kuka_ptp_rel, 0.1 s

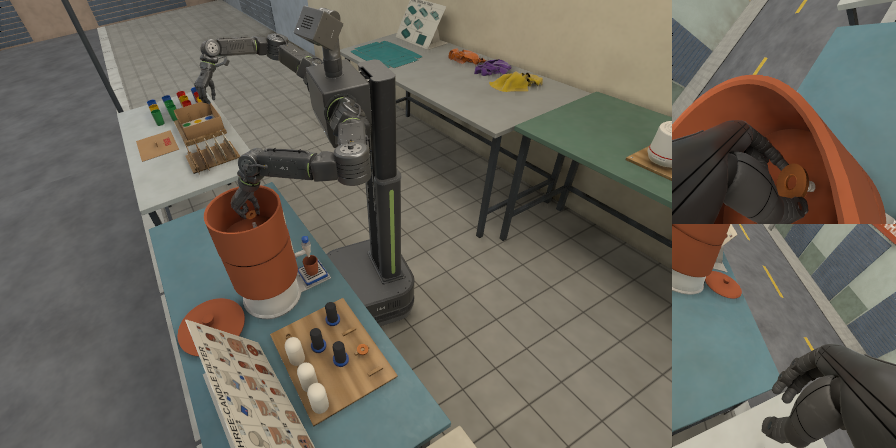R joints 122 72 -109 90 117 -69 -29, 520 -359 1185, 0 0 -100, 71 71 0, 22, tips 13 22 105, 20 57 105, 5 56 105, -8 34 56, -18 33 50. L joints 125 79 -125 118 83 -65 32, 456 336 1069, -21 3 -98, -97 14 21, 19, tips 13 -18 105, 12 -61 105, 5 -37 56, -8 -35 50, -18 -34 46. Torso joints 782. Base. Camera 374 1369 1858, -13 -74 -66, -96 27 -11

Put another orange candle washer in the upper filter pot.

R: GRIP(22.4)
L: PTP_REL {A1 -0.48, A2 -0.01, A3 -0.13, A4 -0.06, A5 -0.38, A6 0.49, A7 0.09}
L: GRIP(3.4)
